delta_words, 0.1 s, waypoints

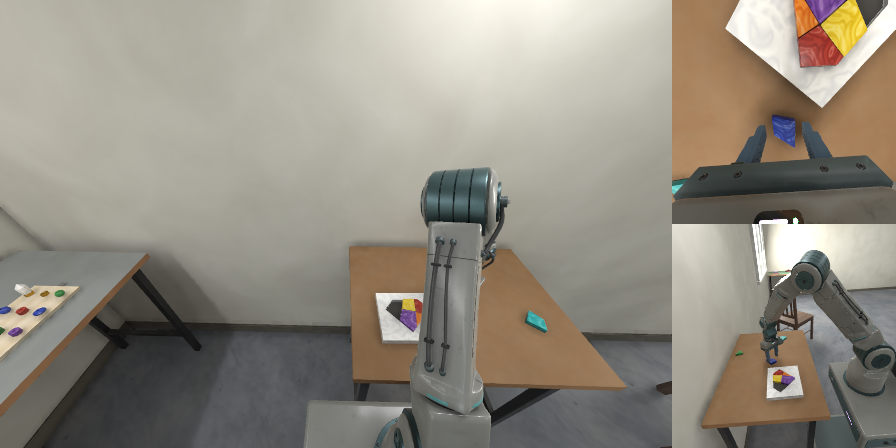R 388 649 449, 0 100 0, -68 0 73, 51. Base. Camera 1519, 0 61 79, 100 0 0

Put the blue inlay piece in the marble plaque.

R down 10 tipaway 0 B500500500
